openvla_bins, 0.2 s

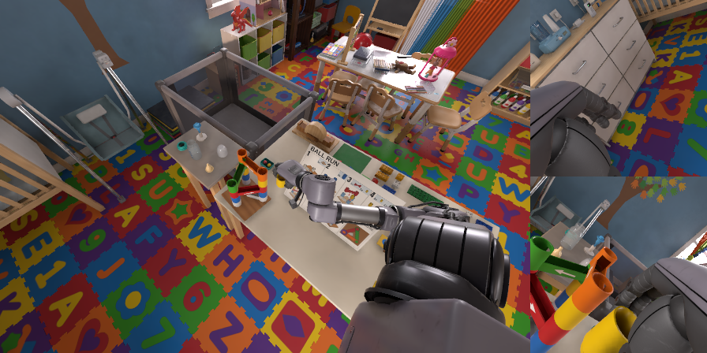R 64 11 772, -11 26 96, -59 -79 15, 37, tips 15 19 125, 23 71 125, 5 71 125, -12 43 56, -28 40 51. L -321 654 488, -7 49 87, 98 -12 14, 96, tips 15 12 123, 26 -105 124, 5 -106 125, -16 -106 122, -40 -102 103. Base. Head -56 58. Camera 924, 0 -54 -84

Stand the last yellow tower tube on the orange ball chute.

109 102 108 129 124 122 59 128 128 128 128 128 128 128 128 128 128 128 128 128 128 128 128 128 128 128 128 128 255 128 128 128 128 128 128 128 128 128 128 128 128 128 128 128 128 128 128 128 128
